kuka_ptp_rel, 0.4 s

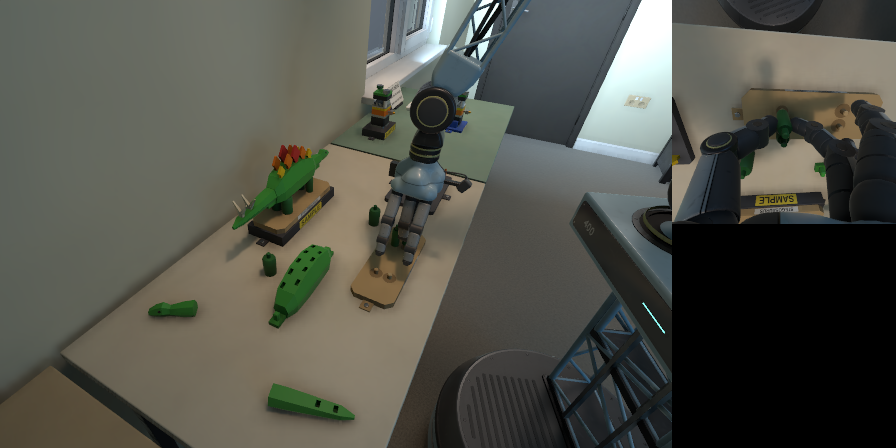R joints 38 25 19 135 -10 22 -81, 486 -138 68, 2 8 -100, 35 93 8, 12, tips 0 -19 174, 30 96 176, 0 17 177, -30 96 176. Torso joints 480. Base. Camera 586 510 569, 8 -79 -61, -99 -12 2

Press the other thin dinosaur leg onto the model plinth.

PTP_REL {A1 -1.00, A2 1.92, A3 -1.22, A4 0.07, A5 -0.99, A6 -2.01, A7 0.68}
GRIP(0.0)
